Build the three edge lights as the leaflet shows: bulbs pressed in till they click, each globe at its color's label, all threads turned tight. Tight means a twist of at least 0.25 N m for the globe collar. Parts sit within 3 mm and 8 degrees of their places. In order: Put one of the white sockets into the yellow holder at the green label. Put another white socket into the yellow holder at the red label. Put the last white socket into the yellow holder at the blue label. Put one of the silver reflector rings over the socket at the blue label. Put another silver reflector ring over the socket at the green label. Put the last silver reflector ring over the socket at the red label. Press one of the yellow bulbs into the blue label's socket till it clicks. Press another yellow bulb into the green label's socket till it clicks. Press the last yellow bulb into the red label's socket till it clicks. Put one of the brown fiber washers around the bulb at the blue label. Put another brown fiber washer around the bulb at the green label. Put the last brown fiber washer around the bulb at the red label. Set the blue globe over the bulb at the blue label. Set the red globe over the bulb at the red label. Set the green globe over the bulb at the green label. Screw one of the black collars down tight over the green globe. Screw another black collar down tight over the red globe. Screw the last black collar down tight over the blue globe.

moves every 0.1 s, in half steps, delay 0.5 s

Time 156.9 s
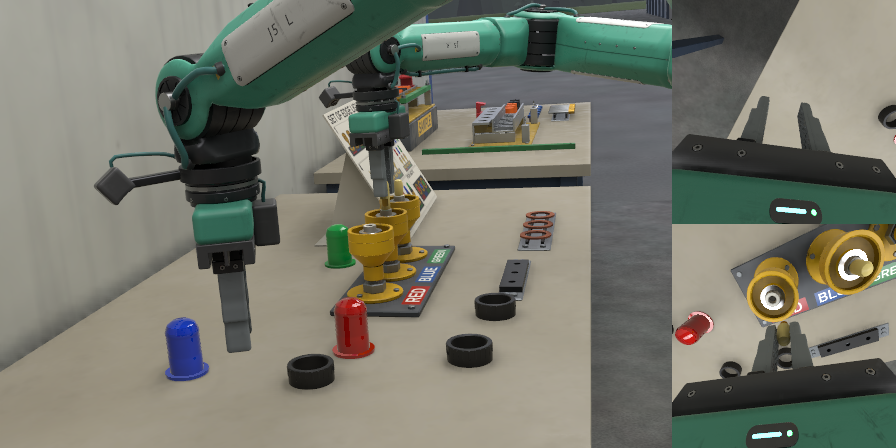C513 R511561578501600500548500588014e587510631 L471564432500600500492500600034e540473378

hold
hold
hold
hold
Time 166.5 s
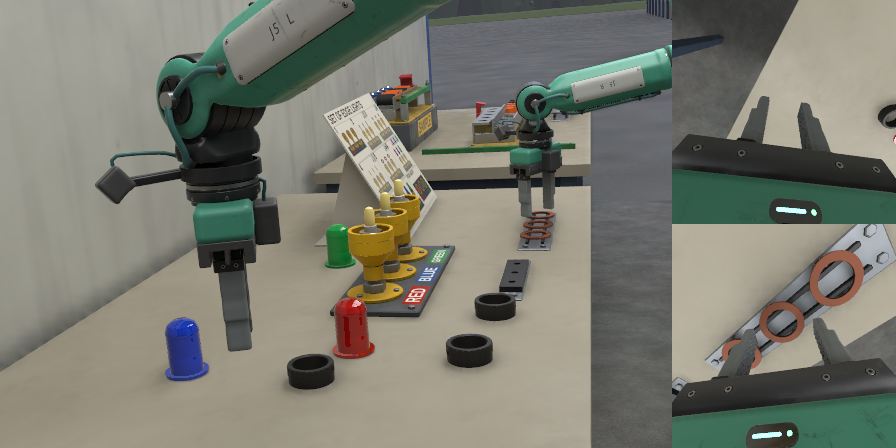C513 R592595666500600500574500567066e681523644 L471563432500600500492500600034e540473378

R499496496
hold
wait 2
R502514496
R502528496e494506500
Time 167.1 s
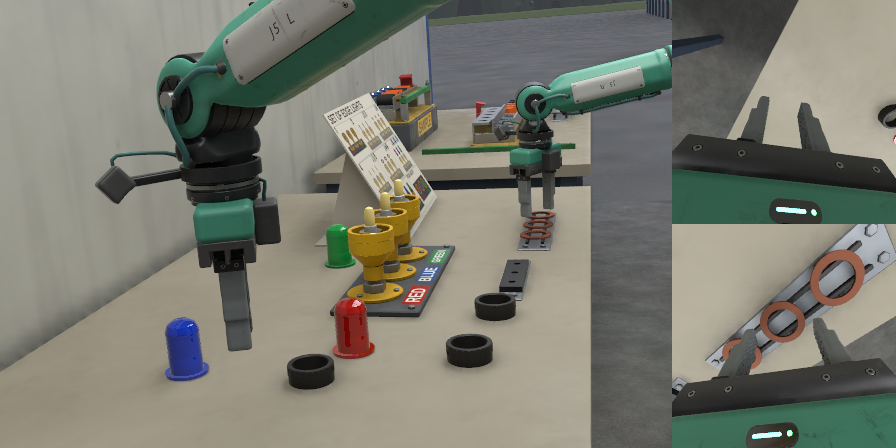C513 R592595665500600500574500567066e681523644 L471563432500600500492500600034e540473378

R502530496
R500520497
R501510499
hold
R503498497
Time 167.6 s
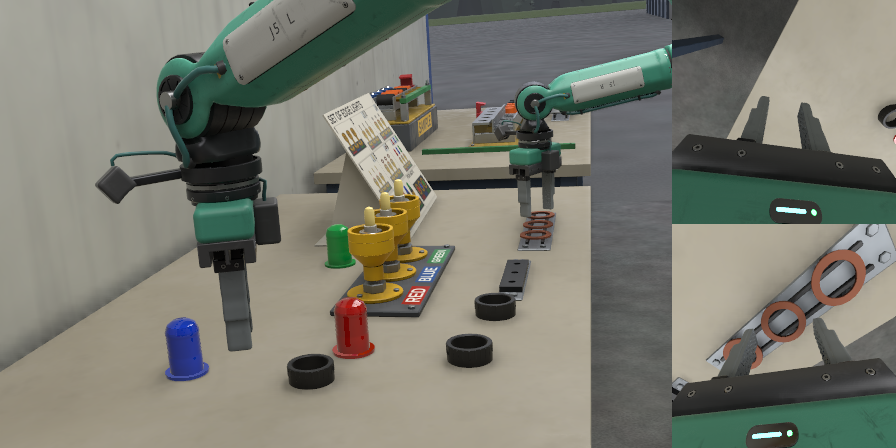C513 R592596665500600500574500567066e681523644 L471563432500600500492500600034e540473378

hold
R501498499500500500489
hold
hold
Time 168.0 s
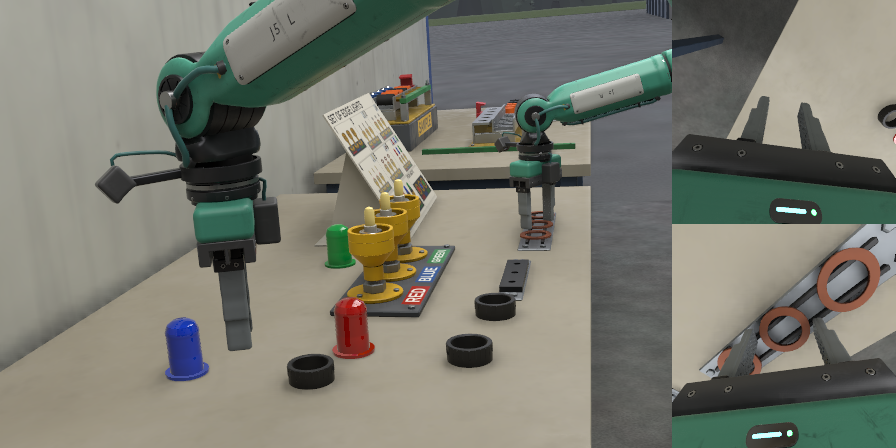C513 R592601665500600500574500567066e680524645 L471563432500600500492500600034e540474378

hold
R500494497
R499476496
R492454491
R474436475
